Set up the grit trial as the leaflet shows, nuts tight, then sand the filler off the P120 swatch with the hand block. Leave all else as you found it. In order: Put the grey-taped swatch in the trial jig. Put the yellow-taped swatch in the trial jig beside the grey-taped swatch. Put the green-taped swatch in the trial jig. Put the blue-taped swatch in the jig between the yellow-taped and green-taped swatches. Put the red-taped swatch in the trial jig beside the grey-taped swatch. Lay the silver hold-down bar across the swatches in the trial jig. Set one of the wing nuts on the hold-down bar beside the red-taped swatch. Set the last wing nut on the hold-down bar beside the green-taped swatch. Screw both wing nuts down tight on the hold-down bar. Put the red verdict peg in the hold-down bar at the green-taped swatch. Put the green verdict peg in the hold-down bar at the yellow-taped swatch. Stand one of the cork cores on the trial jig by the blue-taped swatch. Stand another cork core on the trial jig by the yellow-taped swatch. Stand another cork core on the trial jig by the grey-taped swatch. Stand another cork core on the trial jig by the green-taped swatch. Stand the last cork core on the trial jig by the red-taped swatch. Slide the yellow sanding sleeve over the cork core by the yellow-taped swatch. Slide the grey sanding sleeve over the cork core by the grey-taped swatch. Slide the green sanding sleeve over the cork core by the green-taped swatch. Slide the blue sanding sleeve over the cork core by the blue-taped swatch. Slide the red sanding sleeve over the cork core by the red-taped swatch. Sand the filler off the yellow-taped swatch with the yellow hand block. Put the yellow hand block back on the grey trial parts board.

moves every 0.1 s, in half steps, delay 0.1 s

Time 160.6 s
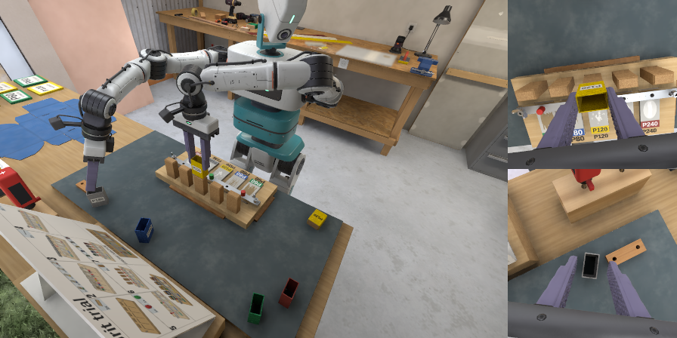C540 R385641385467593485459500591049e418576469 L467626399500600500414500551044e541550402

R500502500500500502500
hold
hold
hold
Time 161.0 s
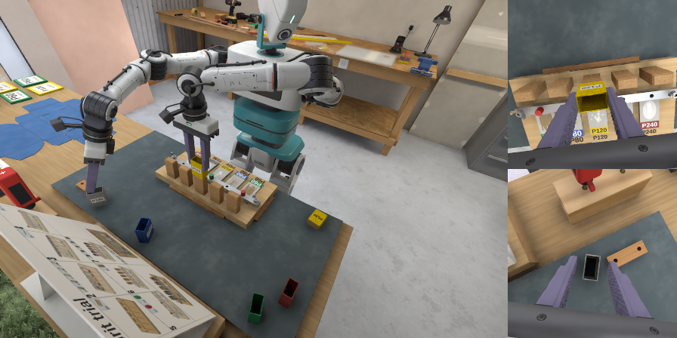C540 R385641385466593485459500591049e418576469 L467626399500600500414500552044e541550402

R500522502500498500500 L500504500502502500500
R498544502 L500508502
R498548500500498500500e498516502 L500510502
R500534498 L500510500
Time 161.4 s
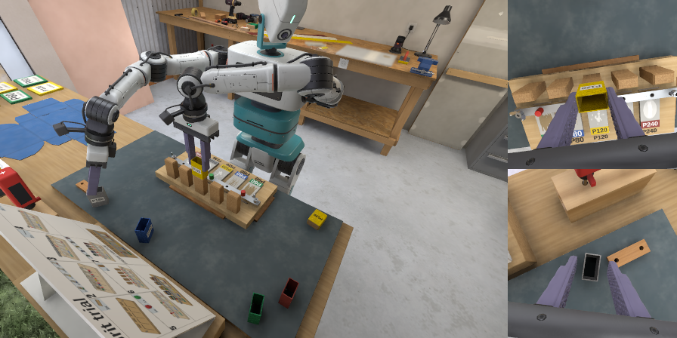C540 R384647385466593485458500591049e417579469 L467627399500600501415500552044e541551401

R502522500 L500510500
R500516500500500500475 L500510500
R498508500 L500506500
R500504500
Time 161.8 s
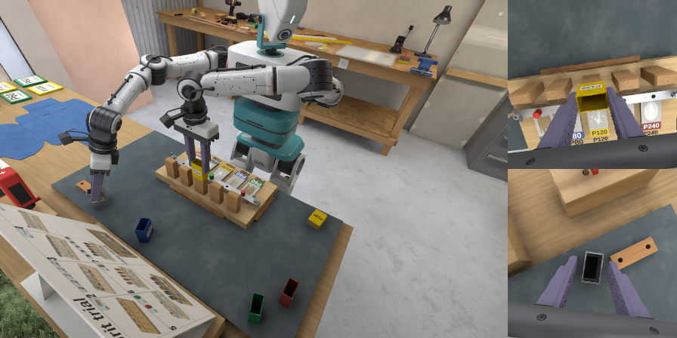C540 R384652385466593484457500591049e417580469 L467630399500600501415500552044e541552401

hold
L500500500
hold
hold
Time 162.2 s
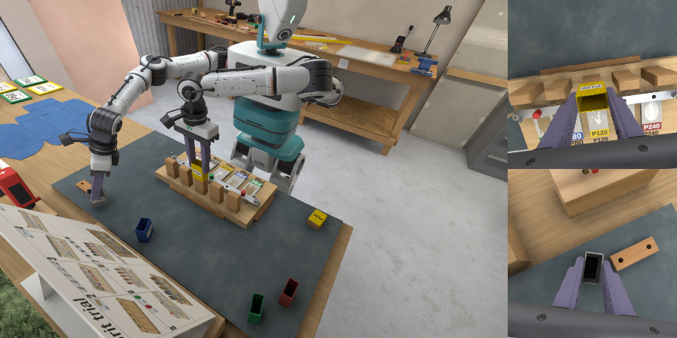C540 R385652385466593484457500590027e417580469 L467630399500600501415500552044e541552401

R500500500500500500496
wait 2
L500518500
L500538500e496510498
L500552500e495516495
L500554500e493520493
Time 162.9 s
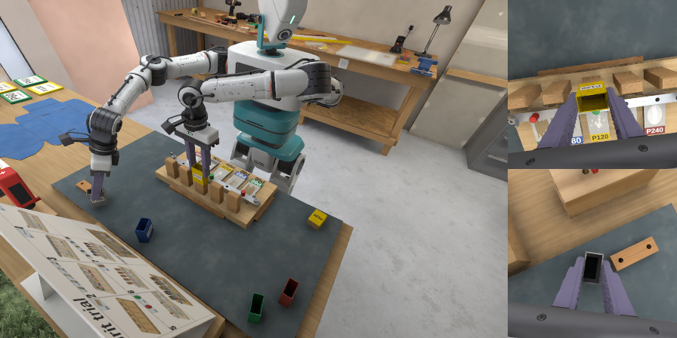C540 R385652385466593484457500590027e417581469 L467636399500600501415500552044e540554400

L500550500
L500542500
L500528500
L500516500
